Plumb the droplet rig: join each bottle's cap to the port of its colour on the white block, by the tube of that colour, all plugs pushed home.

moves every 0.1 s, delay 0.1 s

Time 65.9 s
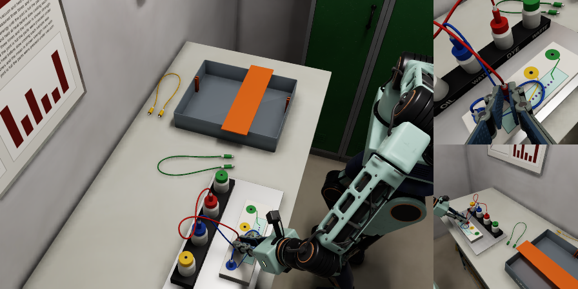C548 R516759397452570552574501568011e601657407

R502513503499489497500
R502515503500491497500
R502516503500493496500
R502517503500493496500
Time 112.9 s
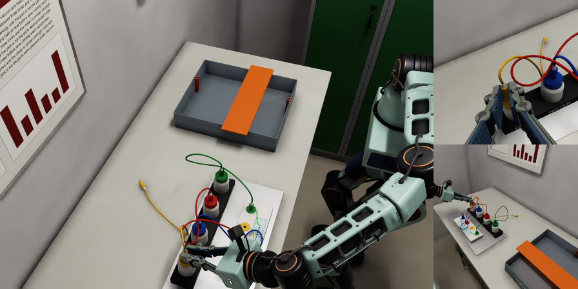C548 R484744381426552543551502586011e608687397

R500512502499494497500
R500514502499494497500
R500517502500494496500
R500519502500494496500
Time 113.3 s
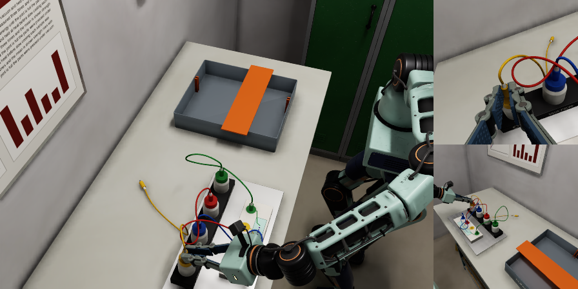C548 R484744381422552535543503590011e613684396

R501518502500494496500
R500519502500494496500
R500520502499495495500
R500521502499494495500
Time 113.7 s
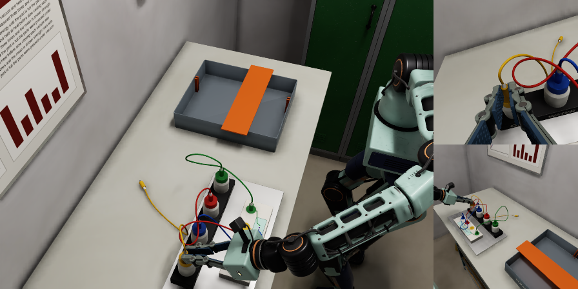C548 R484745382419552528534502594011e617682395

R500520502500494496500
R500513501500497498500
R500505500500499499500
R500500500500499500500
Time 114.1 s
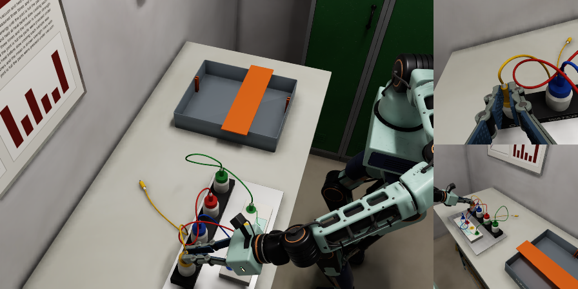C548 R485746382417552522527502596011e620679395

R500497499
R500496499
hold
hold
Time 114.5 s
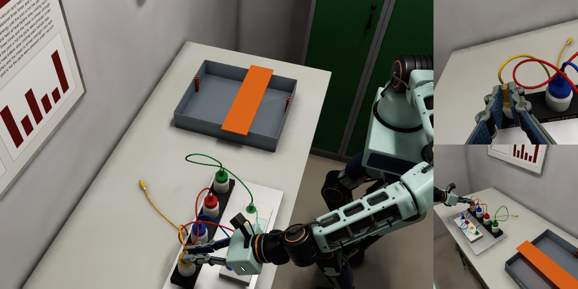C548 R485746382417552522526502596011e620678395

R501499500500500500500
hold
hold
hold
R500500500
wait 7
R500500500500500500510
hold
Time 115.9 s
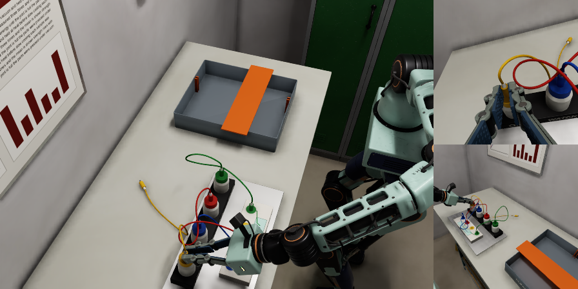C548 R485746382418552522526502596011e620678395

hold
hold
hold
R500500500500500501500e499496501
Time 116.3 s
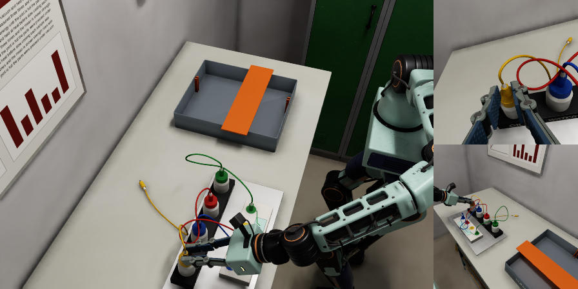C548 R484746382418552522526502596021e620678395

Re496492502
Re493487504
Re492485505
Re489483506
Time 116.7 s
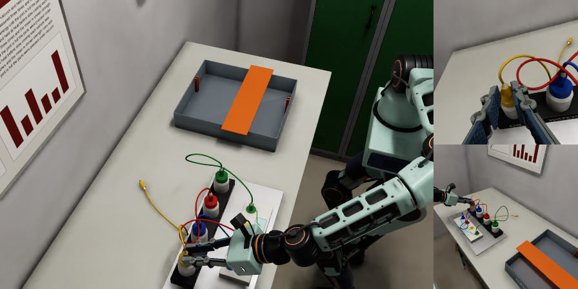C548 R484746382417551522526502596021e618675396

Re489484506
Re489485507
R501500499e489485507
R507492499e498483506
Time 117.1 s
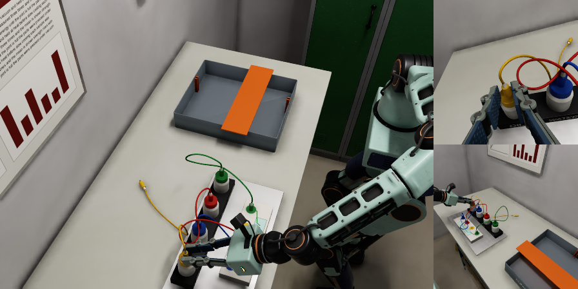C548 R484746382417551522526502596021e614668399

R516482496e511480505
R526471496e520473506
R530464498502499500500e524467510
R526461504509496496500e516461516
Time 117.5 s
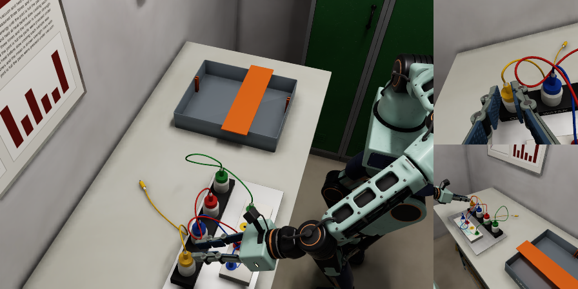C548 R493736381417551521526502597021e617659401

R519461510518492492500e504459522
R509468515523489489500
R500478517526488487506
R492485519527487486500
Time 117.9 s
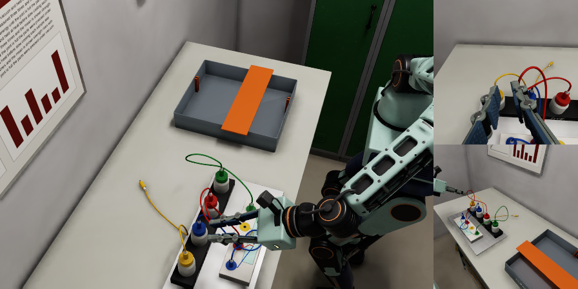C548 R500721385421556525511473596021e620642410

R488490520526486485500
R486493523525485485500
R483495525525484485500
R481499526524484484500
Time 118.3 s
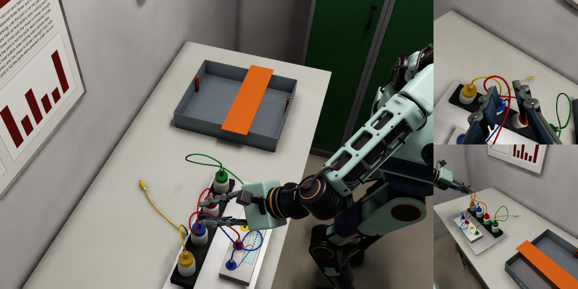C548 R495717395428562531481440577027e610635419

R478502527523484484500
R476504529522483484500
R475507529521483484500
R475509530520483483500
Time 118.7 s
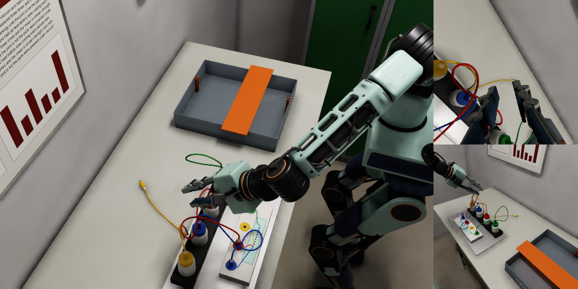C548 R485718407436568537448427545027e597634426

R473512530520483483500
R472514531519482483500
R473516531518482483500
R473517531517482483500
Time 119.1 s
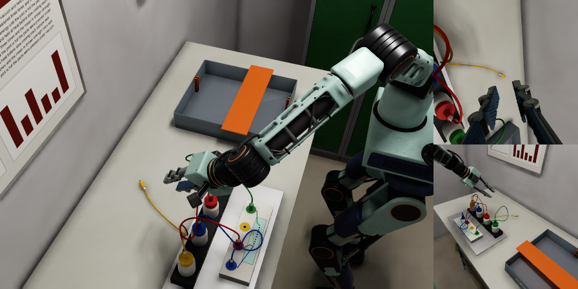C548 R474724421445573542423437507027e583638432

R472520530516482482500
R472522530516481482500
R473524529515481482500
R474527529514481482500
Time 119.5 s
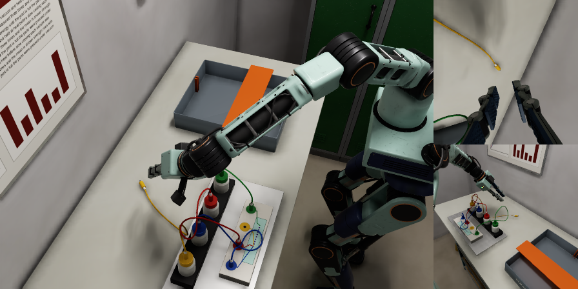C548 R462733434454576546411464472027e569648439

R474531529513482483500
R475537528511484485500
R475543527509486487500
R480543522505491492500
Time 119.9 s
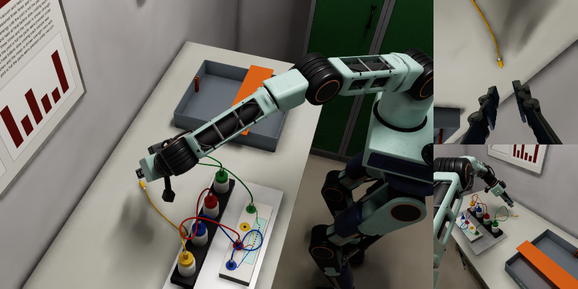C548 R451748447463579549416494446027e556665445

R487539515502496497500
R493529507501498500500
R497522502
R499512500
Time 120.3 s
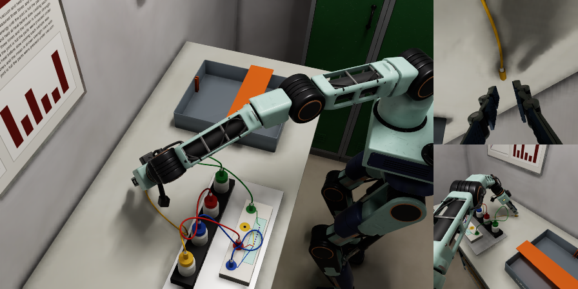C548 R446763453464579550420501441027e550683449

hold
hold
R500500500
hold
R500502500
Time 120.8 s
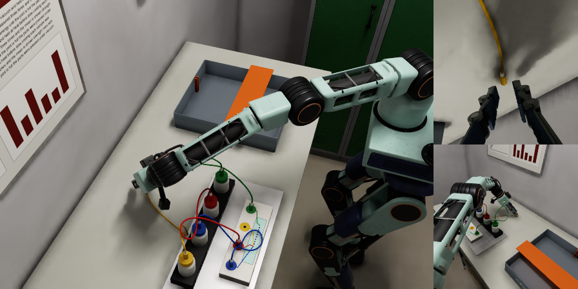C548 R446765453464579550420500441027e550685449

R500504499500499500500
R500506499500498500500
R501505499500497500500
R501505499
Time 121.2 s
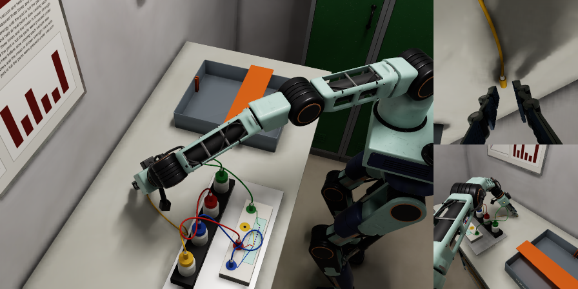C548 R446767453463579549420500439027e550685449

R501505500
R500507500
R500506500
R500505500
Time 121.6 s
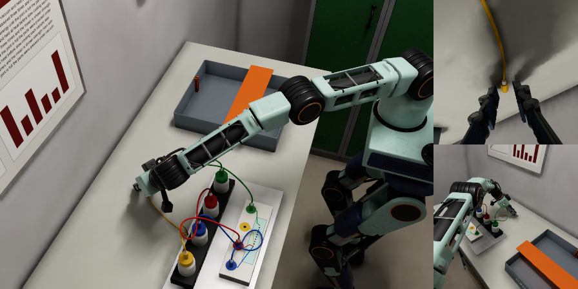C548 R446769453462579549422500438027e550685448

R500505500
R500505500
R500500500
hold
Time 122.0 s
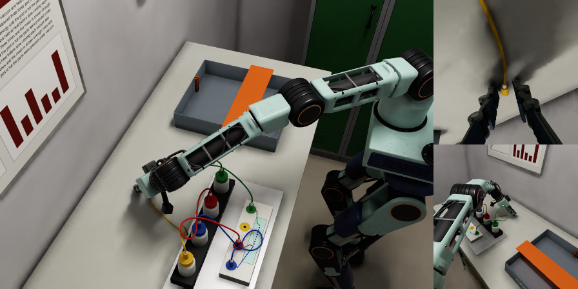C548 R446770452462579549422500438027e550686448

hold
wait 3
R500501500
R500502500500499500490
R500502500500499500490
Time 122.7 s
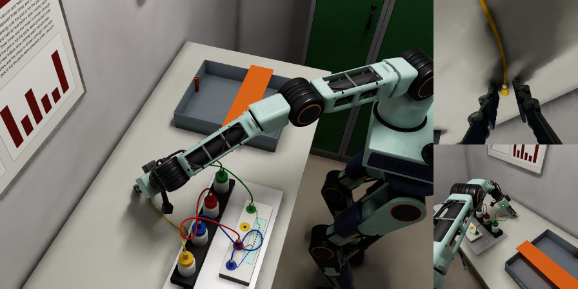C548 R446770452462579548422500438027e550686448

R500502500500500500474
hold
hold
hold
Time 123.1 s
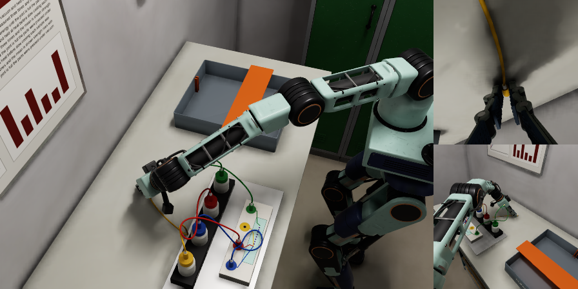C548 R446771453462579548422500438012e550686448

hold
hold
hold
hold
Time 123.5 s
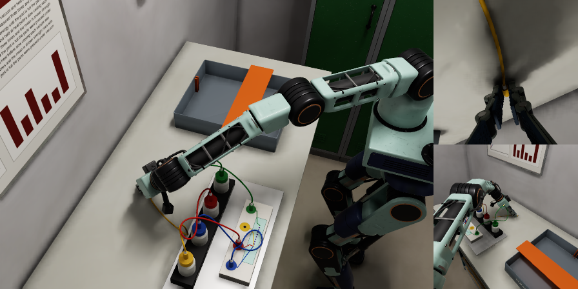C548 R446771453462579548422500438011e550686448

R500490499
R501476499
R503460498499500501500
R507451497499502501500
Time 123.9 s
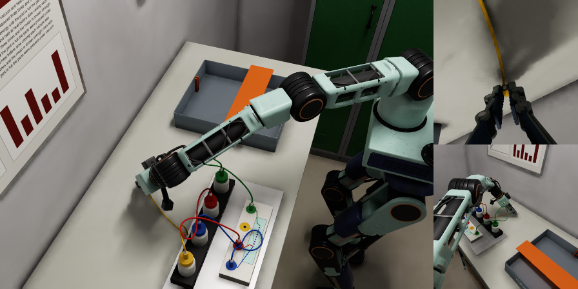C548 R447764452461579548422500438011e550681448

R511447494497508504500
R515448491494515509500
R518455491492520513500
R519464490490523515500
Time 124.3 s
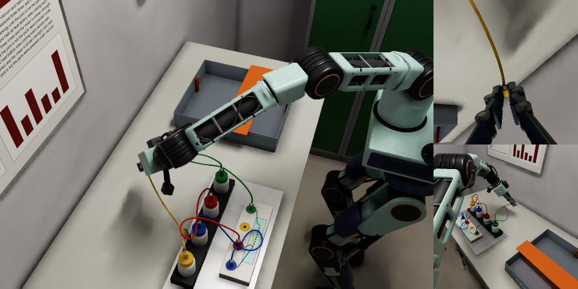C548 R452741449460578549414487450011e556663447

R519472490489525516500
R520476490489525517500
R521479489489525518500
R521481488489525518500
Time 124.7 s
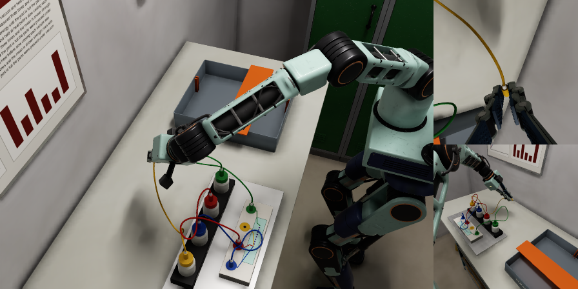C548 R461729445459576551410459488011e565650443

R523484487488525517500
R524486486488524518500
R525488486488524519500
R526491486488524519500
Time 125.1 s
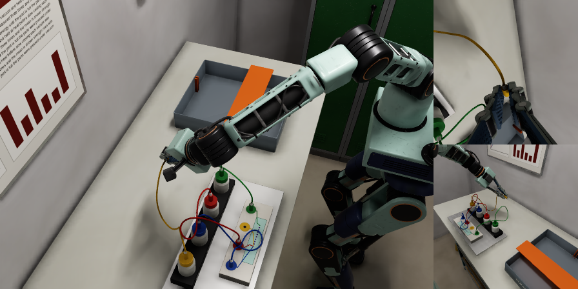C548 R471722439457573553428437528011e574642437

R527493486488524518500
R527495485488524518500
R528498485487523519500
R529499484487523520500
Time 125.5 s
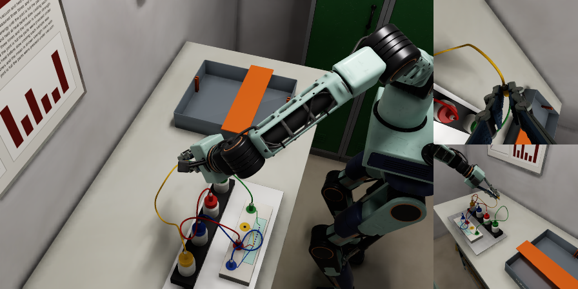C548 R483720432456570556464429561011e585638431

R529501484487523520500
R529504484487522519500
R529508484487522519500
R529509485487522520500
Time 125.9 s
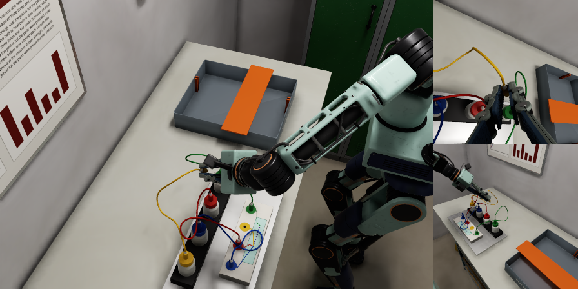C548 R495721425453567557508439579011e596636425

R528512485486522520500
R527514485486521520500
R527518485486521520500
R528523485487520520500
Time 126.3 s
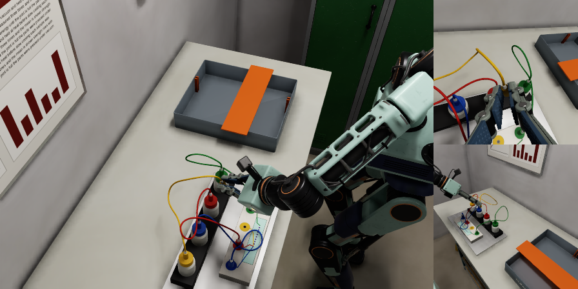C548 R507726418452564560550464579011e606638417

R528532484488518518500e524524476
R527541486490515514500
R520543489494509508500
R512538494498503504500
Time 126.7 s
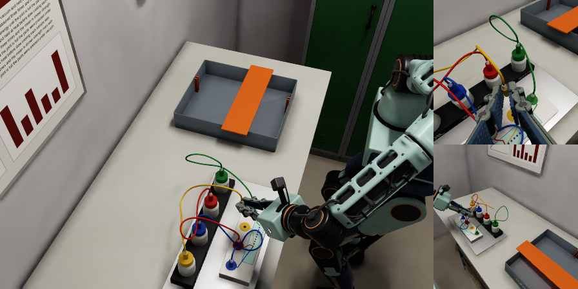C548 R519741412451562562574491567011e616648407

R506530497
R503521499
R501511499499500499500
hold
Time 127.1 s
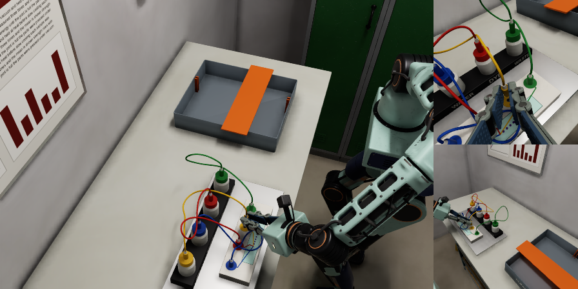C548 R521753410451561562575494566011e617657402

hold
hold
R499504501499500501500
R499507501498500502500
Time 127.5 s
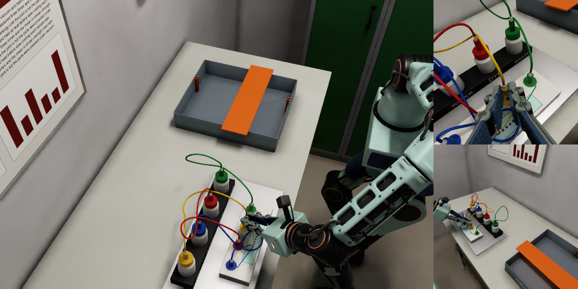C548 R521753410451562561575494566011e616657402

R500508500
R500506499499500501500
R500505499
R500505500500499500500
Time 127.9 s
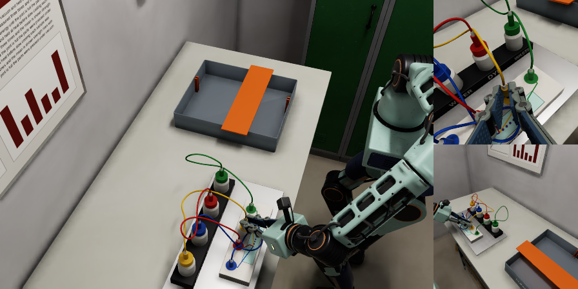C548 R521757410450562560575497566011e617659402

R501505500500498500500
R501505500499496499500
R501507501499494498500
R501510501499494498500
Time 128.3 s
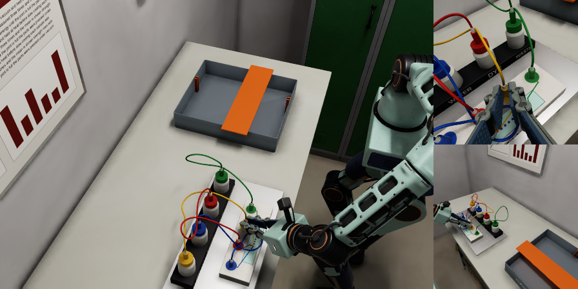C548 R521758410447562558572497569011e618659401

R501512501499494498500
R502514501499493497500
R502515501498493497500
R502516501498494496500
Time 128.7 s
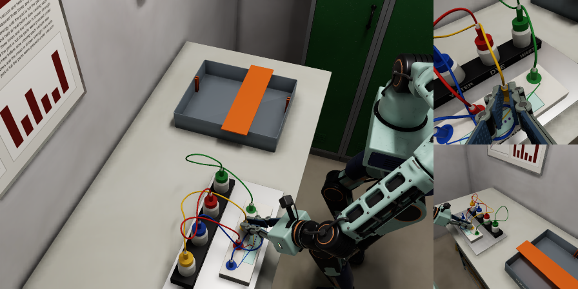C548 R522759411441562552565497576011e621657401

R502513501499494496500
R502514501499494496500e498496502
R502515501499494496500e496495503
R502514501499494497500e495495503
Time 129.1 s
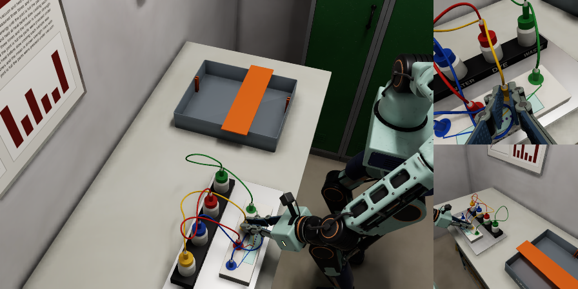C548 R522760411437563546558497582011e624656402

R502509500500496498500e494494504
R501503499501498499500e492492505
R501499499e493492505
R501497499500500499500e495493504
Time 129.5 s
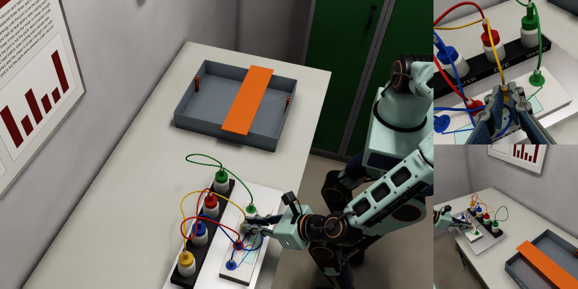C548 R522760411435561544554497584011e624653403

R501496499500500500500e497496502
Re499497501
hold
hold
R501499500
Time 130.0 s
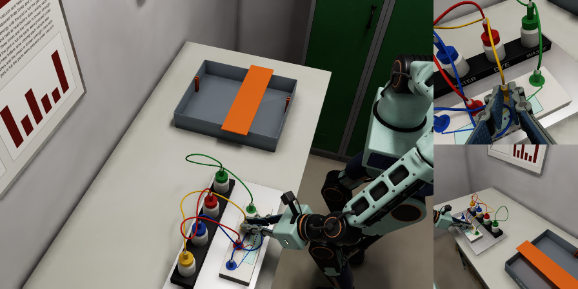C548 R522760411435562544554497584011e622652404

hold
hold
hold
R500500500
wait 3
R500500500500500500510
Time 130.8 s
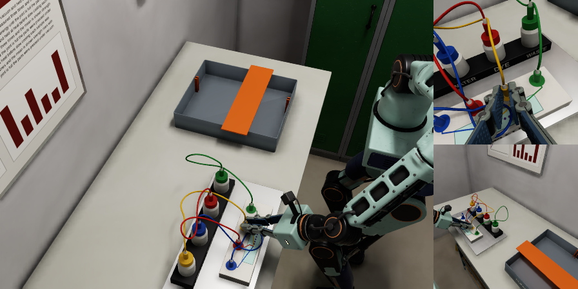C548 R522760411435562544554497584011e622652404

hold
hold
hold
hold
R504494498
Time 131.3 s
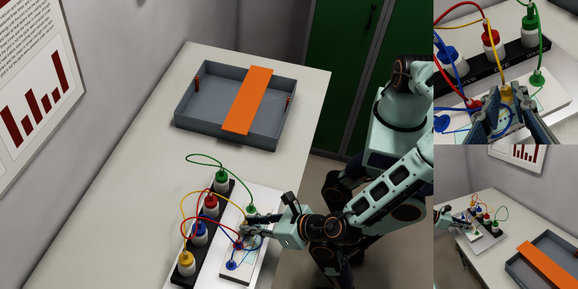C548 R522760411435562544554497584021e622652404

R510485493
R516475489e503476514
R520468487500500499500e499468520
R520461486498500496500e499462527
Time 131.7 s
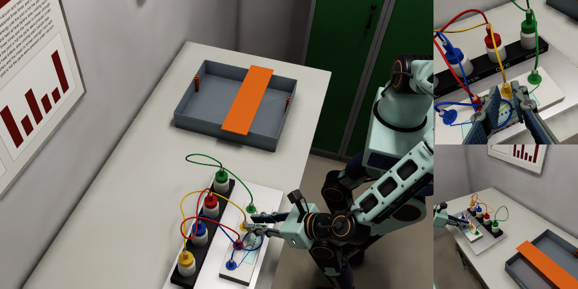C548 R526754408435562544554497584021e624646407

R521455485495500493500e498458534
R519453488493501489500
R516451490491501485506
R512452492489500483500
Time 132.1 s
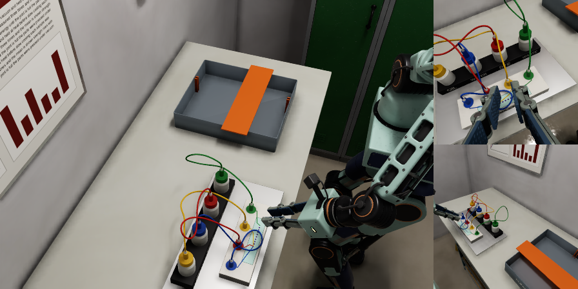C548 R535735402441571539553497585021e623628422

R510453493488500481500
R509459494489501482500
R506466495491501485500
R504473496494500489500
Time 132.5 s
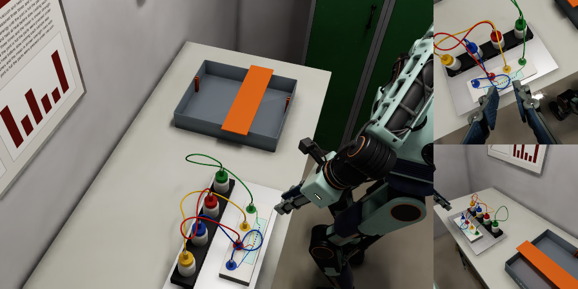C548 R540715399463589525553499585027e618614442

R502480498497500495500
R501488499
hold
R500500500500500500500
